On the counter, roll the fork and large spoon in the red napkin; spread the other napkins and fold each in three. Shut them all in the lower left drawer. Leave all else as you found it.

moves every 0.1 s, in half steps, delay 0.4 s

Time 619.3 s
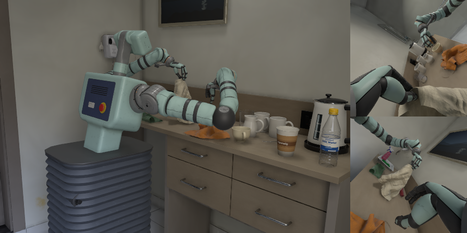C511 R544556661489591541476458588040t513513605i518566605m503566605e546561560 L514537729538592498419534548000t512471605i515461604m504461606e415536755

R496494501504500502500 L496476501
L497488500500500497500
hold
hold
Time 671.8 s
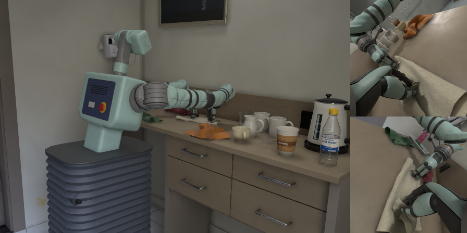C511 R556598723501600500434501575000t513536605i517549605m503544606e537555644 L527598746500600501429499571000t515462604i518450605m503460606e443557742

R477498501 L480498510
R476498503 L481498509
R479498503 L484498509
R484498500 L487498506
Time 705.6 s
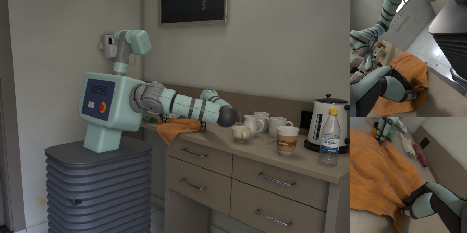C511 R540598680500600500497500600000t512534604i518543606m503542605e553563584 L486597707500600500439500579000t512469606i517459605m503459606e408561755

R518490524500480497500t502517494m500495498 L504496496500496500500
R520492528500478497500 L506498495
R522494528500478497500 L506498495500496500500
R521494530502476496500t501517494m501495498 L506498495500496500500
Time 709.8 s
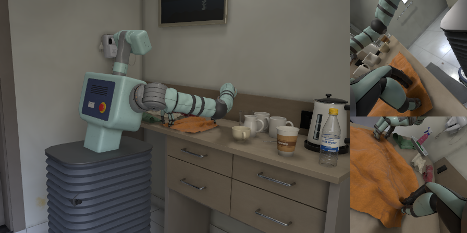C511 R557595708506600505437500577000t512536605i520543606m504541606e549562621 L491599700500600500429500571042t513489604i517432604m503436605e413563753

Lt501480499i500511500m500505499
L494500502m500505499
L494498502i500506500m500505500
L494498502t500497500i500504500m500504500
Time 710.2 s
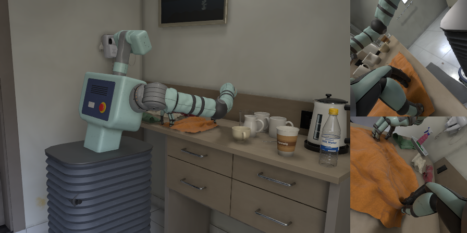C511 R557595708506600505437500577000t512536605i520543606m504541606e549562621 L491599701500600500429500571046t513492604i517431605m503435605e412562754

L494498502t500501501m500504501
L494498502i500501500
L494498502t499502500
L494500502t500501500m500502500
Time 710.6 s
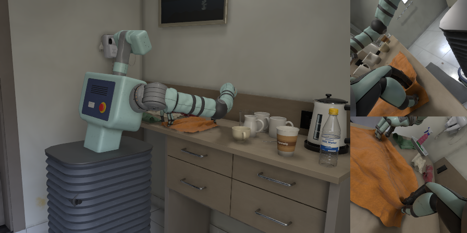C511 R557595708506600505437500577000t512536605i520543606m504541606e549562621 L490599701500600500429500571021t514474603i517440605m503441604e411562754

L494500502t500502500
L494498502t500502501
L494498502
L494500502
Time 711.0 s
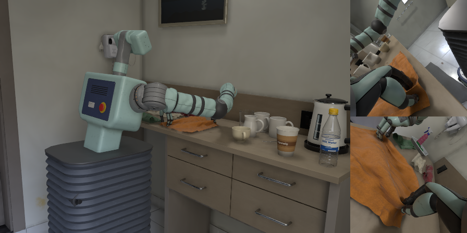C511 R557595708506600505437500577000t512536605i520543606m504541606e549562621 L489599702500600500429500571021t513476604i517441605m503443605e410562754

L493500501
hold
L497500500
hold
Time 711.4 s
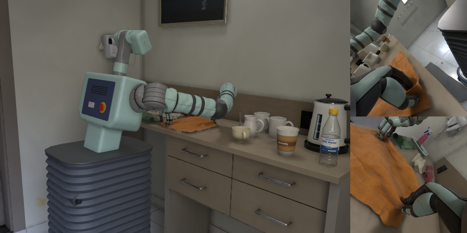C511 R557595708506600505437500577000t512536605i520543606m504541606e549562621 L488599703500600500429500571022t513477604i517441605m503445605e409562754

hold
L497500500
hold
hold
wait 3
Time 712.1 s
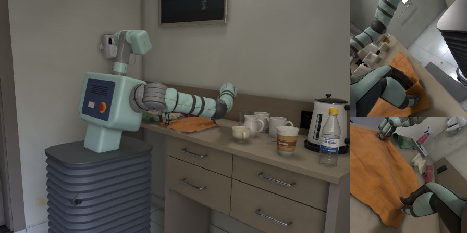C511 R557595708506600505437500577000t512536605i520543606m504541606e549562621 L488599703500600500429500571021t513477604i517441605m503445605e408562754

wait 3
L497490500
L499480501
L504466507
L509456513t500506500i500496500m500492500
L520454522t500509500i500493500m500490500
L527458530m500490500
L529462533
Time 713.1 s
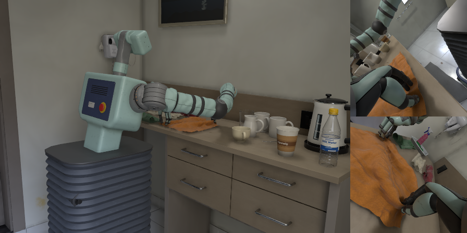C511 R557595708506600505437500577000t512536605i520543606m504541606e549562621 L487597704500600500429500571022t513478604i517441605m503445605e408560755

L532462533
L533466535
L535470533501500499500t500501500
L539478532503504497500
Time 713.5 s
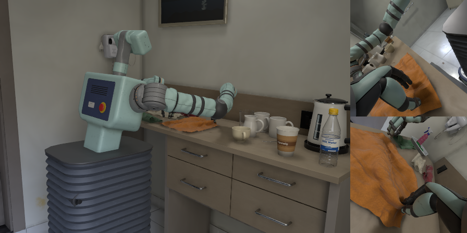C511 R557595708506600505437500577000t512536605i520543606m504541606e549562621 L492588709500600500429500571036t513485604i517436605m503436605e411555755

L543488531503508497500
L546494531503510497500
L546494531503508495500
L545494530503508495500
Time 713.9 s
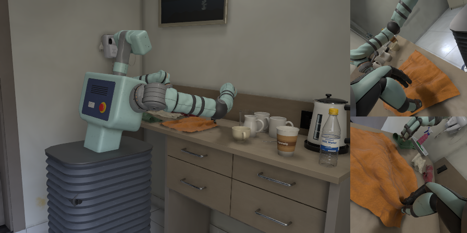C511 R557595708506600505437500577000t512536605i520543606m504541606e549562621 L501580718500600500430500571040t513487604i517434605m503434605e418551754

L544492528504508496500
L531494520503506497500
L518496511503504497500
L507496505
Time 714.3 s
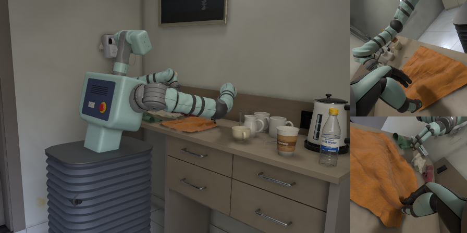C511 R557595708506600505437500577000t512536605i520543606m504541606e549562621 L511580725502600501435501576040t513487604i517434605m503434605e428551751

hold
L499498499
hold
hold
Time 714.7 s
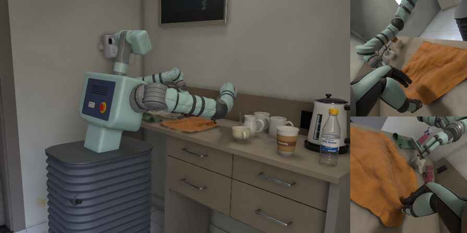C511 R557595708506600505437500577000t512536605i520543606m504541606e549562621 L518579729504600503438500579040t513487604i517434605m503434605e433551749

R497500497
R497502497499500501500
R497506497
R496508498499500501500
R496508498499500501500
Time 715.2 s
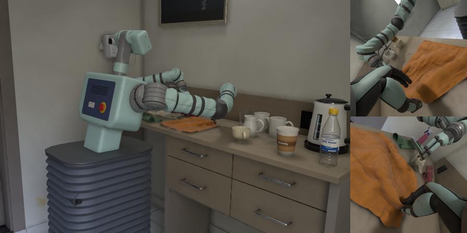C511 R557595708506600505437500577000t512536605i520543606m504541606e549563621 L518579729504600503438500579040t513487604i517434605m503434605e433551749

R499508499499500501500
R499506499500500503500
R497504497500500503500
R497502497
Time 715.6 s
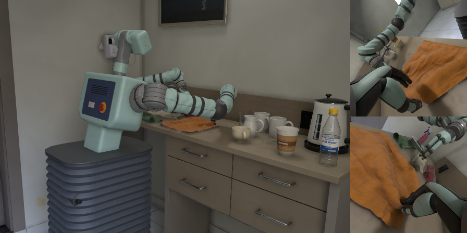C511 R557597708504600503437500577000t512536605i520543606m504541606e549563622 L518579729504600503438500579040t513487604i517434605m503434605e433551749

hold
hold
hold
Rt501507497i498495498m499501499
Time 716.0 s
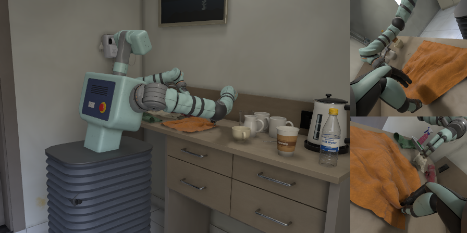C511 R557598708503600503437500577000t512536605i520543606m504541606e548564622 L518579729504600503438500579040t513487604i517434605m503434605e433551749

R500500497t501490500i499510501m499515501
Rt501478500i499522500m500526501
Rt502477500i500523500m500522500
Rt501481499i498523497m501517498
Rt500492499i498518495m500505498
Rt500498500i497512496m500501500
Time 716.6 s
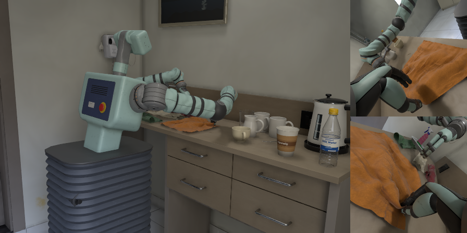C511 R557599707503600503437500577001t511532604i519544606m503547606e548564622 L518579729504600503438500579040t513487604i517434605m503434605e433551749

Ri499503500
Ri501496503
Ri502494503
R500498497i501495501
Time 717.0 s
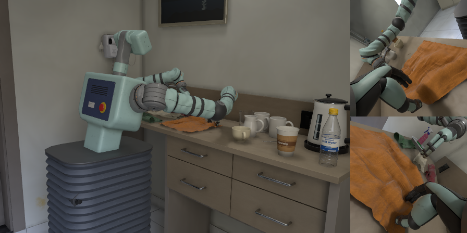C511 R557599707503600503437500577043t513512604i517569603m504567604e548564622 L518579729504600503438500579040t513487604i517434605m503434605e433551749

R500498494t500504500i500499501m500499500
R500498494t500508499i500497500m500497499
R500498494t500510499i500496500
R502498493t500506499m500497499
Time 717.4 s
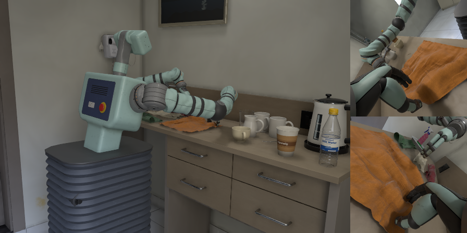C511 R557599707503600503437500577043t513512605i517569605m503566605e548564622 L518579729504600503438500579040t513487604i517434605m503434605e433551749

R503498495m500497500
R502498496
R500498494t500499501
R502498493
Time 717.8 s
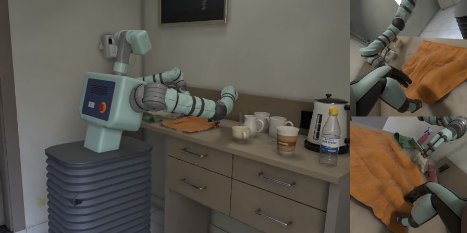C511 R558599707503600503437500577032t513520604i518565605m503564604e549564621 L518579729504600503438500579040t513487604i517434605m503434605e433551749

R502498493
R500498494m500499500
R500498494
R500498494
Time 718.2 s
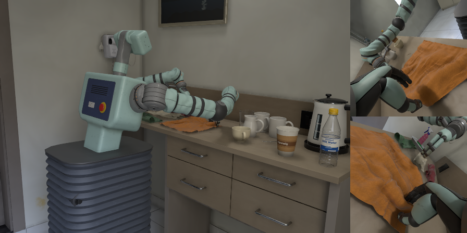C511 R559599706503600503437500577029t513521604i518564605m503561605e549564620 L518579729504600503438500579040t513487604i517434605m503434605e433551749

R502498493i500499500m500499501
R503498495
R502498496
Rm500499500
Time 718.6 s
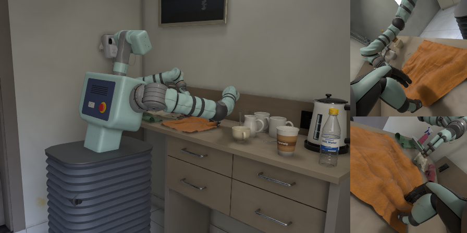C511 R559599705503600503437500577028t513521604i518563605m503560605e549564620 L518579729504600503438500579040t513487604i517434605m503434605e433551749

R499498496
hold
Rm500499500
hold
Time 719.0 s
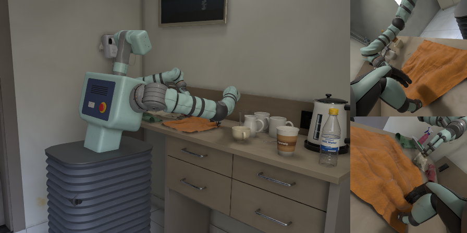C511 R560599704503600503437500577027t513521604i518562605m503560605e549564619 L518579729504600503438500579040t513487604i517434605m503434605e433551749

R499498499i500499500
hold
R499496499
R497492497 L495496497
R497486497t500501500 L493496495
R497482497 L492498494
R496476496t500494500i500503500m500506500 L491498490
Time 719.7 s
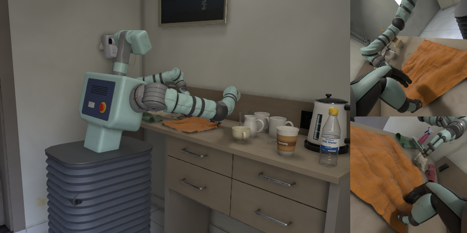C511 R560599704503600503437500577027t513521605i518562605m503559605e549564619 L518579729504600503438500579040t513487604i517434605m503434605e433551749

R495472497t500492500i500504500m500507500 L489498488
R493472495 L487498488
R491474492 L485500489
R482478486t500498500 L482502486
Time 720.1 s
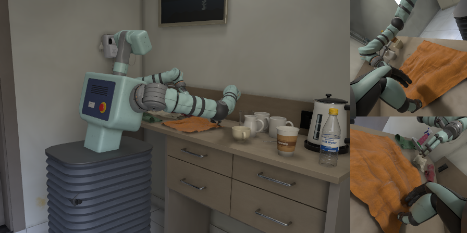C511 R560596703503600503437500577027t513521605i518562605m503559605e550563619 L517579728504600503438500579040t513487604i517434605m503434605e431551749

R472482477499498501500 L478502482499502501500
R461486468499496501500 L473504476
R451488463499496501500 L470506473497504503500
R447490459 L470508473
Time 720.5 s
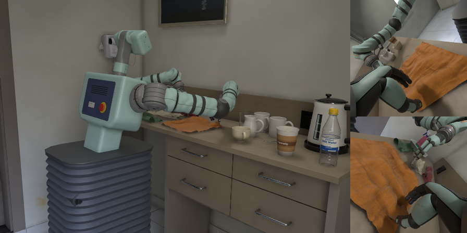C511 R559591702503600503437500577039t513514605i518565605m503565605e551561618 L514580726504600504438500579040t513487604i517434605m503434605e430552750

R446492457499498501500 L469510474500502503500
R444492458497496503500 L469508474500504503500
R446492460498496504500 L469508474497504503500
R446492460500496503500 L469508474497504503500
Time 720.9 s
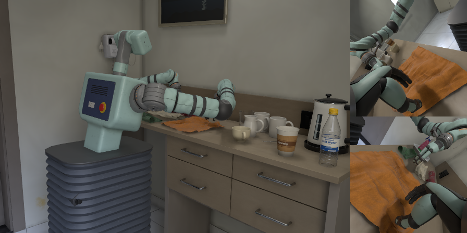C511 R550588695503600502435500576040t513513605i518565605m503566605e553561610 L509581721503600502440500580040t513487604i517434605m503434605e426553752

R446492460499496501500 L470508473
R449494460497496503500 L470510473499502501500
R450498462 L470512476497504503500
R455504468500498503500 L474514480
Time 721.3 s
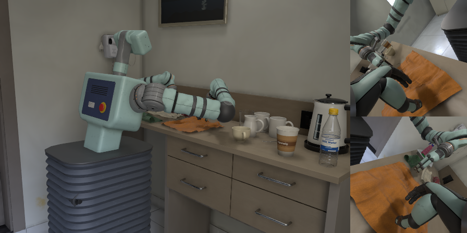C511 R536587685502600501433500574040t513513605i518565605m503566605e554561599 L501584715501600501442500582040t513487604i517434605m503434605e420555753

R465512472 L478518482
R469516477 L480520483500502500500
R471520480 L482520486
R476520482 L485518489500502500500
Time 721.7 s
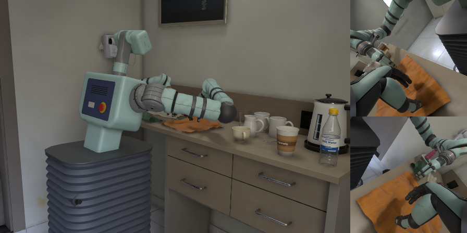C511 R527587678501600500432500573040t513513605i518565605m503566605e554561594 L496587710500600500444500583040t513487604i517434605m503434605e418556754

R481516485 L486516491
R485508489 L491510492
R492504494 L495504494
hold
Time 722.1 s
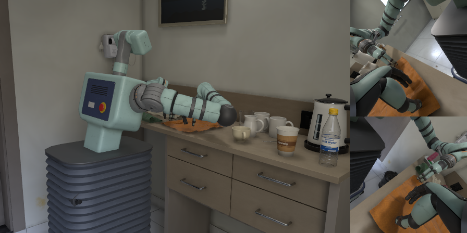C511 R520592673500600500432500573040t513513605i518565605m503566605e553564588 L492592706500600500445500583040t513487604i517434605m503434605e414560754

R497498497
hold
hold
R497500500 L499500499
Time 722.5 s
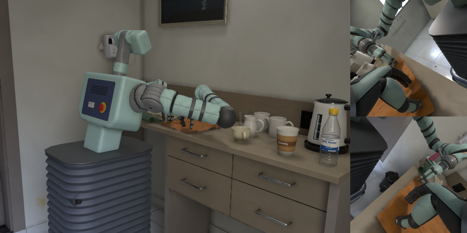C511 R518594671500600500431500573040t513513605i518565605m503566605e553565587 L491594705500600500445500584040t513487604i517434605m503434605e413561754

R497504500 L499504499
R499506499 L500506500
R497508497 L501506499
R496508498 L500506497
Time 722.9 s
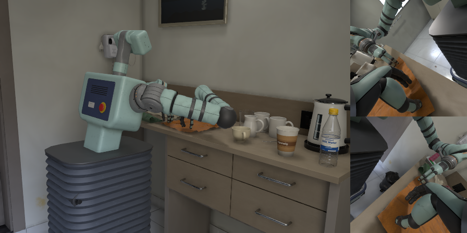C511 R518594671500600500431500573040t513513605i518565605m503566605e553565587 L491595705500600500445500584040t513487604i517434605m503434605e413561754

R496508498 L500508497
R497508497 L501508499
R497508497e497516503 L501506499
R499506499 L499506499
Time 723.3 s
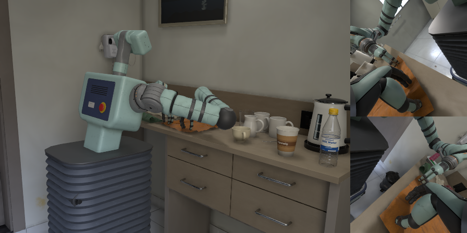C511 R518597671500600500431500573040t513513605i518565605m503566605e553566586 L491597705500600500445500583040t513487604i517434605m503434605e414562753

R499504499 L499504499
hold
hold
Rm500501500
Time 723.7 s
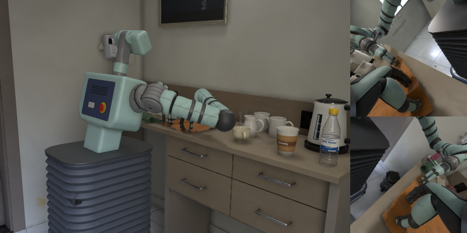C511 R517599671500600500431500573040t513513605i518565605m503565605e552569586 L492599705500600500445500584040t513487604i517434605m503434605e414564753

hold
Rt500503500i500498500m500497500 Lt500497500i500502500m500502500
Rt500505500i500495500m500495500 Lt500495500i500504500m500504500
R499502501
Rt500505500i500495500m500495500 Lt500495500i500504500m500504500
Rt500505500i500495500m500495500 Lt500496500i500504500m500504500
Ri500495500m500495500 Lt500496500m500504500
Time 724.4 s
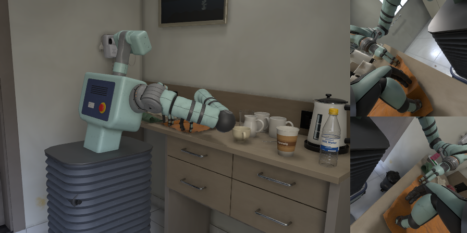C511 R517599670500600500431500573039t512513605i518565605m503565605e552569586 L492599705500600500445500584040t513487604i517435605m503434605e414564753

Rt501505500i500495500m500495500 Lt500496500i501504500m500504500
Rt501505500i500495500m500495500 Lt500496500m500504500
Rt501505500i500494500m500495500 Lt500496500i500504500m500504500
Rt500505500i500494500m500495500 Lt500496500i500504500m500504500
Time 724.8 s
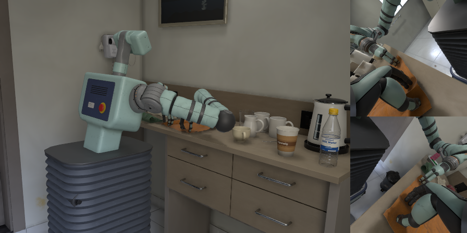C511 R517599671500600500431500573029t512517605i517559605m503559605e552569586 L491599705500600500445500584031t512483604i517440605m503440605e414564753

Rt500506500i500494500m500495500 Lt500495500m500504500
Ri500494500m500495500 Lt500495500i500504500m500504500
Rt500506500i500494500m500495500 Lt500495500i500504500m500504500
Rt500506500i500493500m500495500 Lt500495500i500504500m500504500
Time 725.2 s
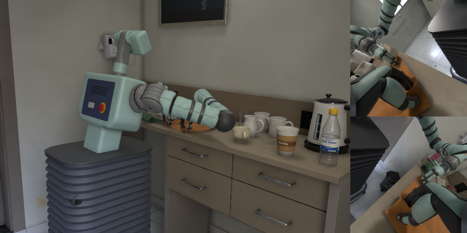C511 R517599671500600500431500573020t513521605i517555606m504553605e552569586 L491599705500600500445500584024t512480604i518443605m503444605e414564753

Rt500506500i500496500m500494500 L500502500t500495500i500505500m500504500
Rt500506500i500498499m500494500 Lt500495500i500506500m500505500
Rt500506499m500493499 Lt500495500i500505500m500505500
Rt500507499m500498499 Lt500495500i500501499m500505500
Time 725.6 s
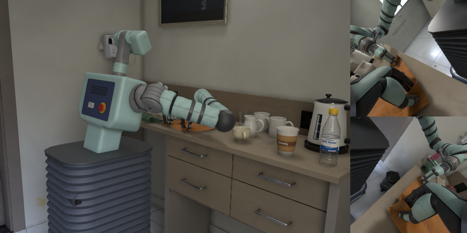C511 R517599671500600500431500573010t512527605i518550606m503548606e552569586 L492599705500600500445500584016t512475605i518445605m503449605e414564753

Rt500508499 Lt500495500m500505500
Lt500494500m500506500
Rt500504499i500497499m500497499 Lt500494500m500506500
Rt501508497i500493498m500495498 Lt500493499m500501499
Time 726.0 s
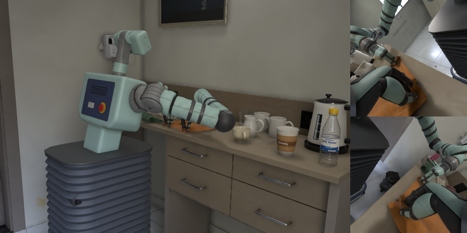C511 R517599671500600501431499573003t512531605i517548606m503544606e552569586 L492599705501600500445501584008t512471605i518447606m503453605e414564753

Rt501511495i500491497m501493497 Lt501492499
Rm501493498 Lt501493497i500503499m500504498
Lt501491497i499505499m501507498
Rt500511496 Lt501488495i499507498m501509497
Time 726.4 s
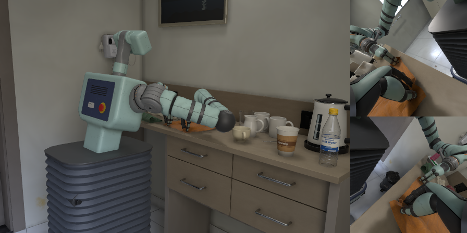C511 R517599671500600501431499573000t513534605i518549606m503545606e552569586 L492599705501600500445500584002t512467605i518447605m503457606e414564753

Lt501489496
L499504499
R499504499
R497504500 L500502497
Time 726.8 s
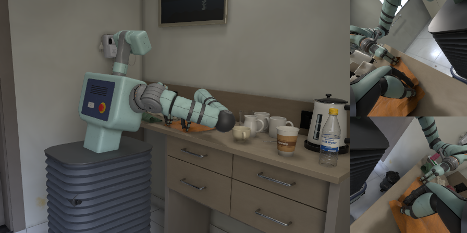C511 R517599671500600501431499573000t514534605i518546605m504544606e552569586 L492599705501600500445501584000t513463605i518448605m503456606e414564753

Li500504499
R499502501 L500502497
R497502503 L500502497
R496504501 L500502497
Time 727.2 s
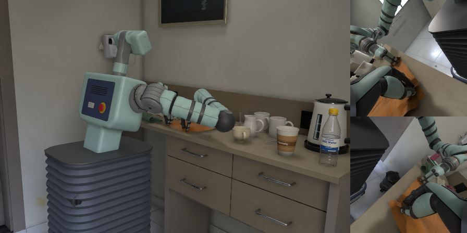C511 R517599671500600501431499573000t513534605i518546605m504543606e552569586 L492599705501600500445500584000t514463605i517451604m503457606e414564753

R496502501 L502502496
R496502501
R497504503 L500502497
R497502503 L502502496
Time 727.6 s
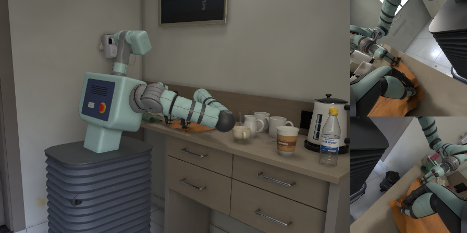C511 R516599671500600501431500573000t514534605i518546605m504543606e552569587 L492599704500600500445500584000t514463605i517451605m503458606e415564753

R496502501 L502502496
R494502502 L500502497
L500502497
R497502503 L502502496
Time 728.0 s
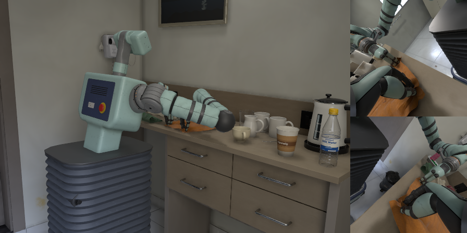C511 R516599672500600501431500573000t514534605i518546605m504542606e552569588 L493599703500600500445500584000t514463605i517451605m503459606e416564753

L502502496
R497502500
R497502500
hold
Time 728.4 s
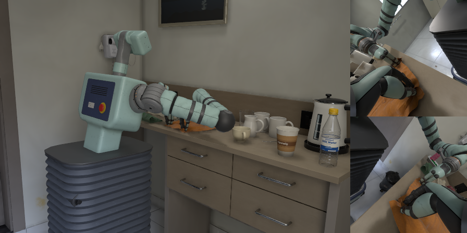C511 R515599673500600501431500573000t514534605i518546605m504542606e552569589 L493599703500600500445500584000t514463605i517451605m503459606e417564752

L499502499
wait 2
R500500500t500513495i499492497m500495497 L500500500t500487495i500505498m500506497
R501496501t501516494i499490496m500494497 L500496500t500484494i500507498m500507497
R501490501t501517494 L499490501
R501484501 L497484500
R501480501 L499480499t500485494
